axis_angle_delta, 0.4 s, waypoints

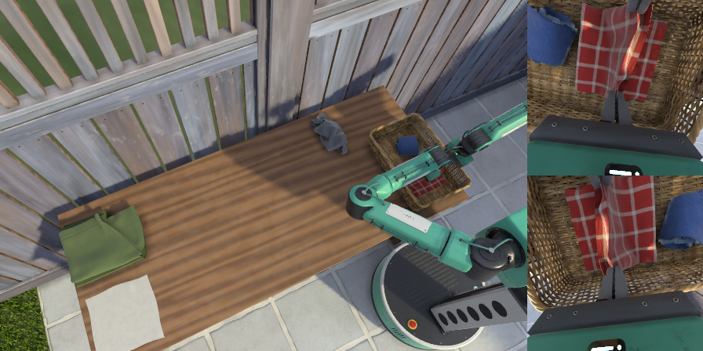R 463 -81 889, 8 15 -98, 100 -1 8, 2. L 469 54 890, 9 -13 -99, -100 0 -10, 3. Base. Camera 142 972 2326, 38 -19 -90, -44 -90 1

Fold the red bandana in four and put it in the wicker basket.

right position: -1.9 0.0 -3.1; rotation: -0.04 -1.00 0.04 1.3; gripper: 0.0
left position: -1.9 0.0 -3.2; rotation: 0.01 -1.00 0.03 1.3; gripper: 0.2
base: 0.0 0.0 0.0
